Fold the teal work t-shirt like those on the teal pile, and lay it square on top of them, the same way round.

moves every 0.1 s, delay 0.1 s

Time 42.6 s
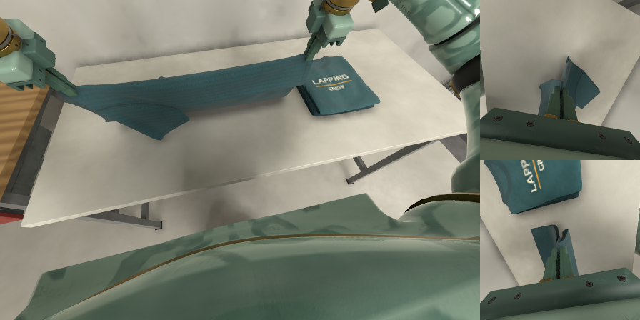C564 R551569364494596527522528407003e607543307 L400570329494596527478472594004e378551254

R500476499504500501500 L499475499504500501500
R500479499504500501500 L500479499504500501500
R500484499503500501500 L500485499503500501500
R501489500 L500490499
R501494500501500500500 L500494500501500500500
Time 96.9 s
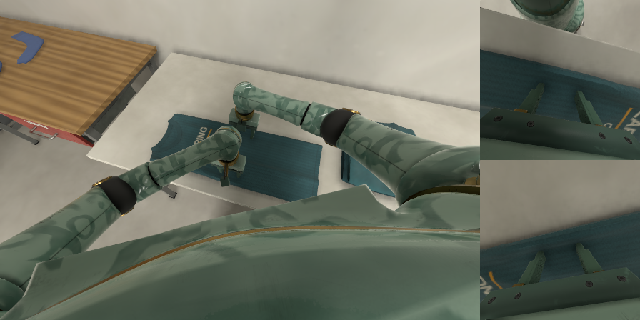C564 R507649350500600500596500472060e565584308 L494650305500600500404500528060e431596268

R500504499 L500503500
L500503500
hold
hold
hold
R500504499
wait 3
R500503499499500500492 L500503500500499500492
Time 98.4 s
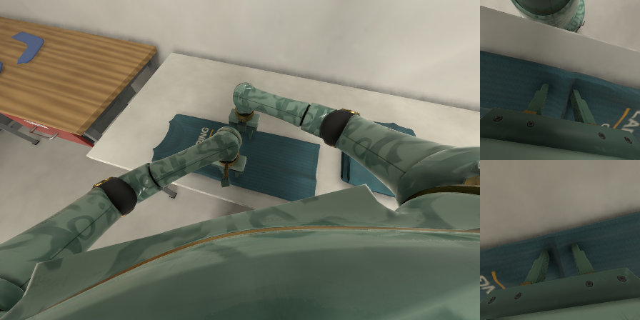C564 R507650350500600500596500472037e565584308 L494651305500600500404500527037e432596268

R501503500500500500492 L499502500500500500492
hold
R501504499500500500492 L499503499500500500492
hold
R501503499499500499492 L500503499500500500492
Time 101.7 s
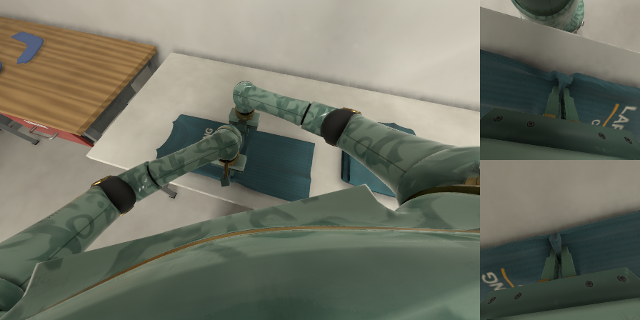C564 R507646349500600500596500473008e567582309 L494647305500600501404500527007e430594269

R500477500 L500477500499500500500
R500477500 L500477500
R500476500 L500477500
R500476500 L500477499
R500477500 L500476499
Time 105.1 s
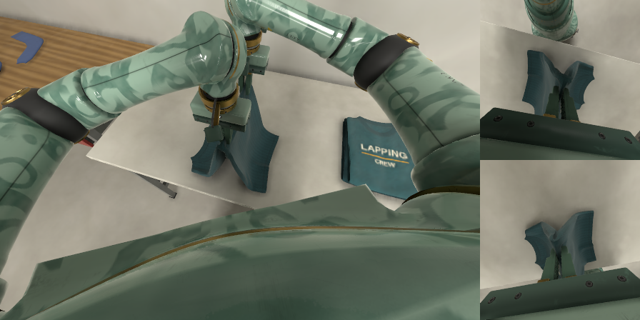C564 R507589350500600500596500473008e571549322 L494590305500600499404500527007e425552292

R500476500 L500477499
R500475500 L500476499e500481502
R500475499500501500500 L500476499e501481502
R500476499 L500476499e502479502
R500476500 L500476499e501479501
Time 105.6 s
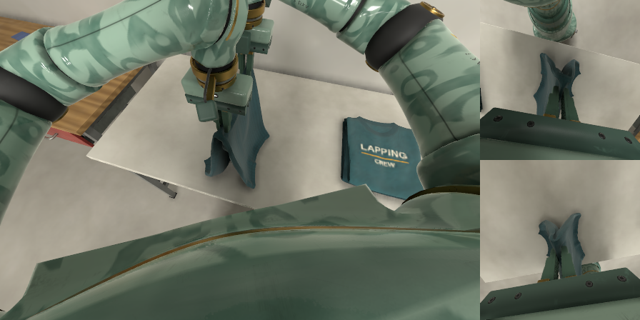C564 R507577350500600500596500472008e571539323 L494577305500600499404500528007e425540293

R500476500 L500476500e501479500
R500476499 L500476499e500478499
R500476499 L500476499e501479499
R500476499 L500477499e503480499
R500476500 L500477499
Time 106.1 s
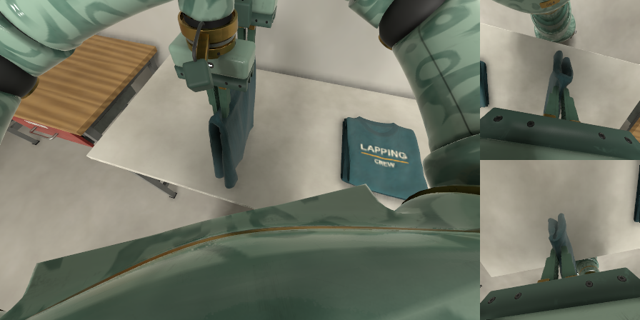C564 R507564350500600499596500472008e570530322 L494565305500600499404500528007e426529293

R500475500 L500476499
R500475499501500500500 L500476499501500500500e500472495
R500476499 L500477499
R499479499 L500479499
R500482500e497482496 L500482500
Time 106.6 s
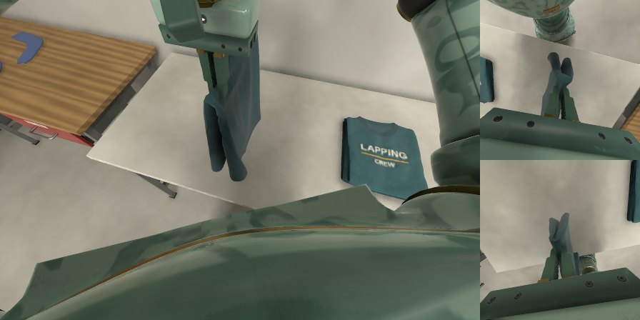C564 R507551350500600500596500472008e568520321 L494552305500600500404500528007e426517290

R500486500e499485496 L500486500
R500490499 L500490499
R500494499
hold
hold
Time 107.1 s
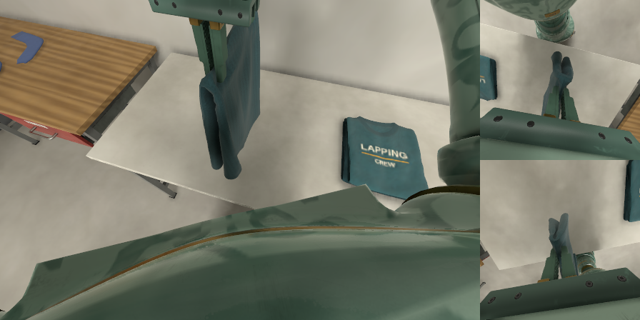C564 R507546350500600500596500472008e568515320 L494547305500600500404500528007e426513289

L500499500
hold
hold
hold
hold
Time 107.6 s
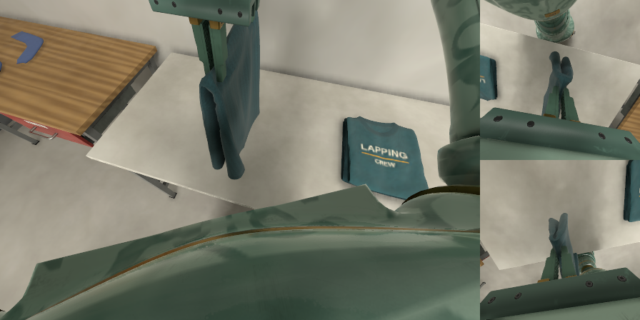C564 R507546350500600500596500472008e568515320 L494546305500600500404500528007e426513289

hold
hold
hold
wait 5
B500498498
B499493495
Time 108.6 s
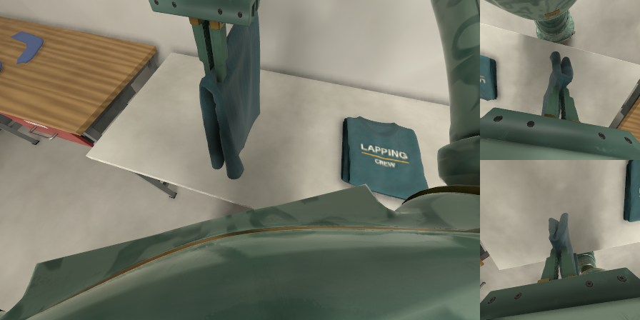C564 R507546350500600500596500472008e568515320 L494546305500600500404500528007e427513289

B497487492
B496481488
B495476484
B494472481
B493468478
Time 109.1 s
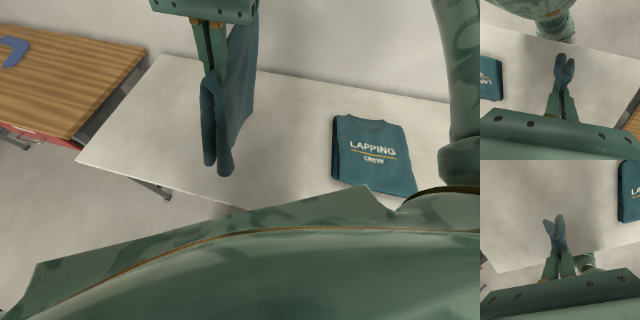C564 R507546350500600500596500472008e570515319 L494546305500600500404500528007e429513290

B492463475
B491459472
B490456470
B489453469
B489451467
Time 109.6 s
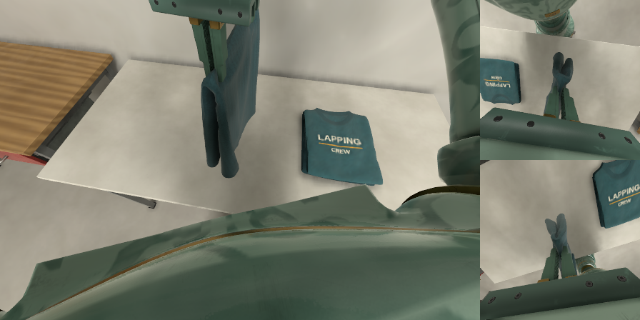C564 R507546350500600500596500472008e572515319 L494546305500600500404500528007e430513290

B488450466
B488449465
B488448465
B488448465
B488449465
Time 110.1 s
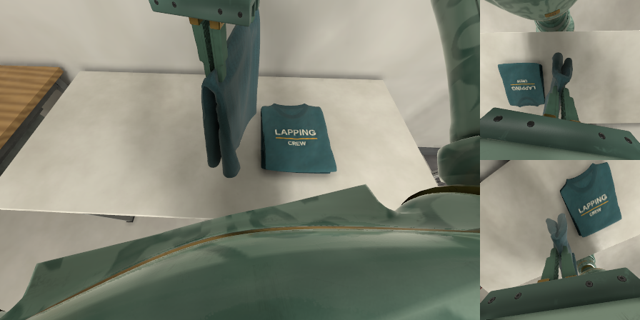C564 R507546350500600500596500472007e572515319 L494546305500600500404500528007e430513290

B489450466
B489452468
B489455469
B490458471
B492461474
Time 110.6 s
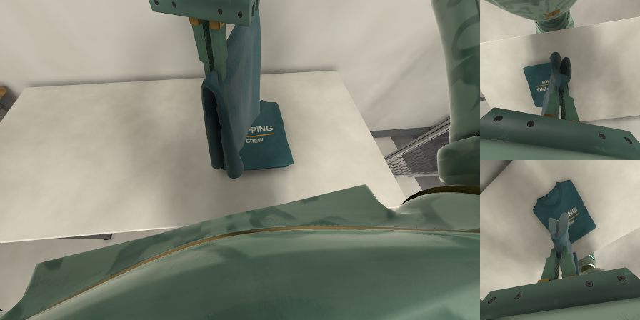C564 R507546350500600500596500472007e567515320 L494546305500600500404500528007e426513289

B493465477
B493469479
B494474482
B496479486
B497485490
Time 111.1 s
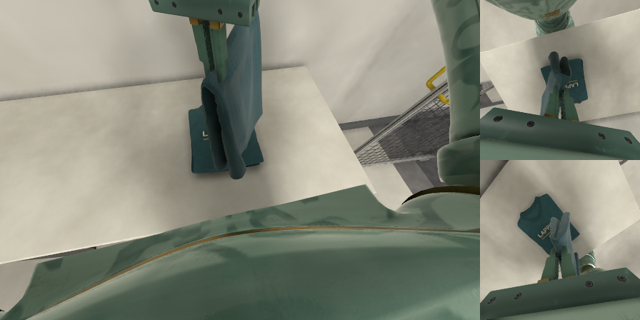C564 R507546350500600500596500472007e567515320 L494546305500600500404500528006e426513289

B498490493
hold
hold
hold
hold
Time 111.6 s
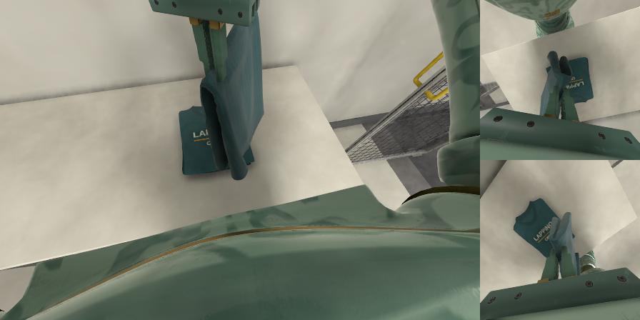C564 R507546350500600500596500472007e568515320 L494546305500600500404500528006e426513289

hold
hold
hold
hold
hold
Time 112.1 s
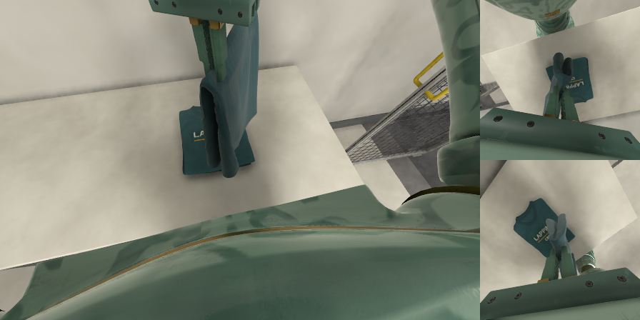C564 R507546350500600500596500472007e568515320 L494546305500600500404500528006e426513289

hold
hold
hold
hold
hold
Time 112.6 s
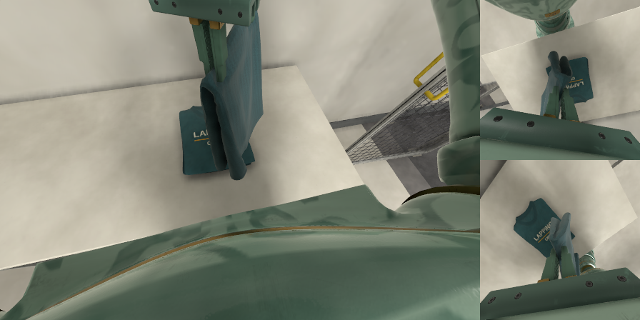C564 R507546350500600500596500472007e568515320 L494546305500600500404500528006e426513289

hold
hold
hold
hold
hold
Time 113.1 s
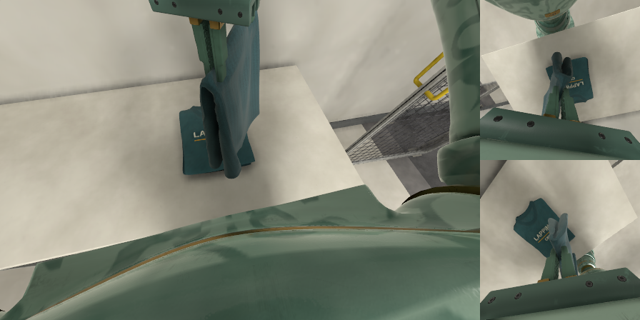C564 R507546350500600500596500472007e568515320 L494546305500600500404500528006e426513289

hold
hold
hold
hold
hold
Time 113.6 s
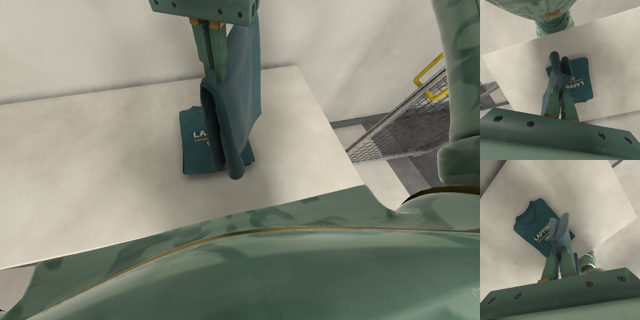C564 R507546350500600500596500472007e568515320 L494546305500600500404500528006e426513289

hold
hold
hold
hold
hold
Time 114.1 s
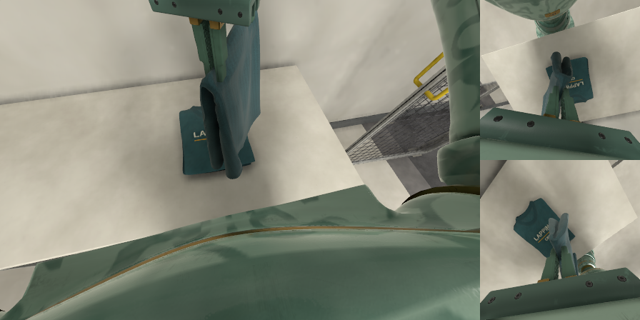C564 R507546350500600500596500472007e568515320 L494546305500600500404500528006e426513289

R500500501500501501500 L498500501
R500500503 L496500503500501501500
R499500505501502502500 L495500506500503502500
R498499506501504503500 L493499508501504503500
R499500508501505503500 L491500510501504504500e499492497
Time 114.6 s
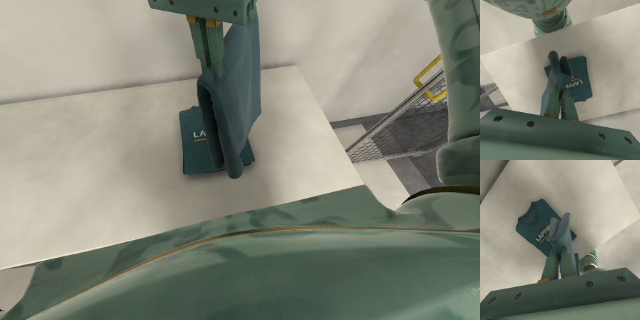C564 R506546352496600501595504468007e568517320 L491547308497600501405497532006e426513289

R499500509502505503500 L490500512502505504500e499492497
R497500511502506504500 L488500514502506504500e498494497
R497501513502507505500 L487500516502507505500e498494497
R497501514503508505500 L485500519502508505500e499498499
R497500514503509506500 L485501520503509506500e499498499
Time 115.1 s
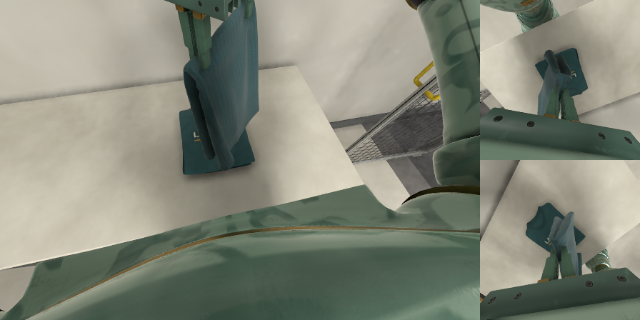C564 R505547359489599506589513457007e567519321 L484547317489599505411488543006e425509288

R496501515503509506500 L484502520503509506500e497498498
R496500515504509506500 L484500521503509506500e498497498
R496502514504509505500 L483500522504509506500e498499499
R496501515504509505497 L484500522504509506500e498502500
R496500515504509505500 L484500522504509505500
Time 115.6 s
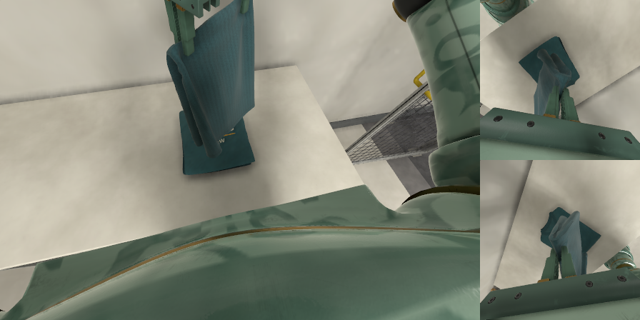C564 R503547367481597513580523445007e567523322 L476548328480597513420477555006e424509287

R495500514504509506500 L484501522504509505500
R495501514505509506500 L484501523505509505500e497507502
R496501514505509505500 L485501523505508505500e497505501
R496500513505509505500 L485501522505508505500e497511503
R495500513505509504500 L485500523505509505500e498516505
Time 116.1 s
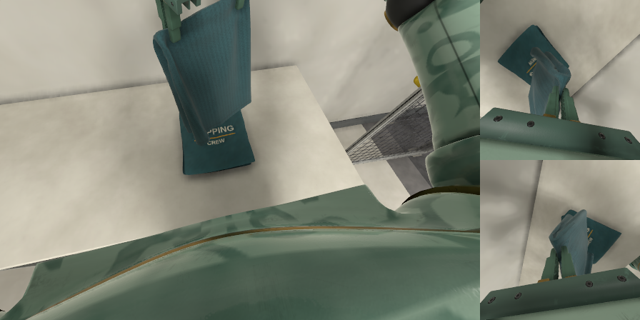C564 R500548375474594524568535435007e567526322 L468549341475594524432465564006e422514289

R495501513505509504500 L485500524505509505500e497519505
R494501513505509505500 L485500523505509505500
R495501513505509505500 L486501523506509505500
R495501513505509504500 L486501524506509504500
R494500513506509504500 L486501524506509504500
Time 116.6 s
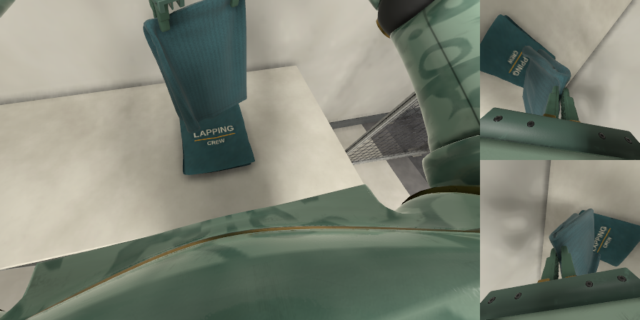C564 R497549382472589537553546429007e566529322 L459550354473589537447454571006e421525291

R494500512506509504500 L486500524506509504500
R494500512506508503500 L486500524506509504500
R494501512506509503500 L487500524506509504500
R493501512506509503500 L487500524507509503500
R493500512506509503500 L487500525507509503500
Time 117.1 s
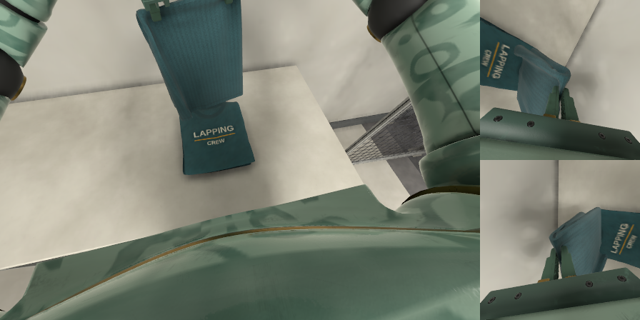C564 R493550389474583550538556427007e563530323 L452550368474583550462444574006e421534292

R493500511506509503500 L487500525507509503500e500516501
R493501511507509503500 L488500524507509503500e500514501
R494501511506508502500 L489501522506508502500
R494499510506507502500 L490500521506507502500
R494499508505506502500 L491499518506507501500
